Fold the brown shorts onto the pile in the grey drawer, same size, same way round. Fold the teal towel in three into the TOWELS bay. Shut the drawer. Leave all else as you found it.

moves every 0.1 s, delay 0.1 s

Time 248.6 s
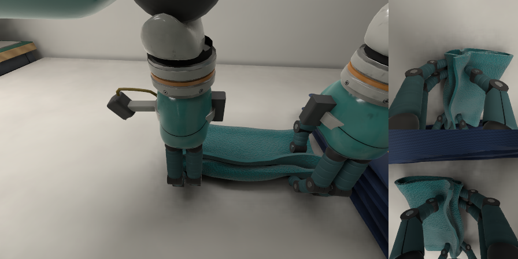C541 R546557293500599513491513401023t500473646i512515647m488513647e615480266 L503557296501599513508487599028t500530645i512483647m488487647e427496289 E506540

Ri500495500m500494500 Li500505500m500505500
Ri500495500m500494500 L499503500i500506500m500505500
Ri500494500m500494500 Li500506500m500506500
Ri500494500m500493500 Li500506500m500506500
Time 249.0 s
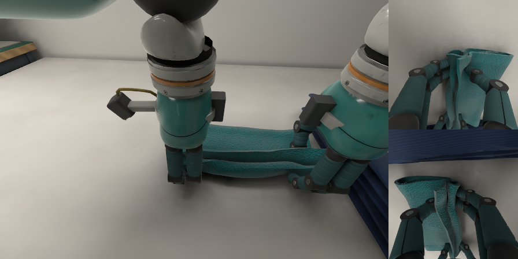C541 R546557293500599513492513401019t500473646i512511647m488507647e615480266 L503557295501599513508487599024t500531646i512488647m488491647e427496289 E506540

Ri500493499m500493499 Li500507499m500507499
Ri500493499 Li500507499m500507499
Ri500493499 Li500507499
Rt500511497i500492496m500491496 Li500506500
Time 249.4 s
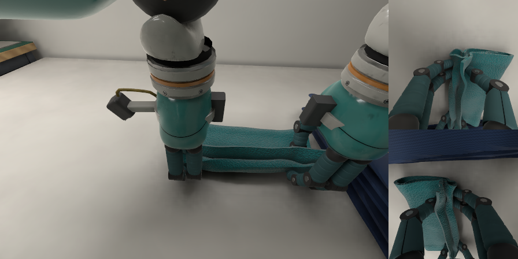C541 R546557293500599513492513401016t500472646i512506648m488503648e615480266 L503557295501599513508487599019t500531646i512494647m488496648e427496289 E506540

Rt500522493i500485492m500484492 Li500501500
Rt500530488i500480488m500479488 Lt500488497i500507496m500510495
Lt500478493i500514492m500517491
Lt500471489i500518489m500521487
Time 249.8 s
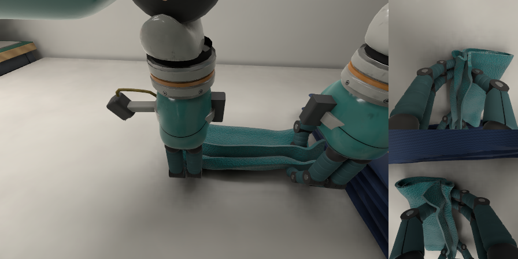C541 R546557293500599513492513401008t500475645i512501645m488498645e615480266 L503557295501599513508487599015t500531645i512498646m488499647e427496289 E506540

Ri500485491 Li500516491m500517490
R501503498 Lt500475491
L499503500t500476491
Ri500485492
hold
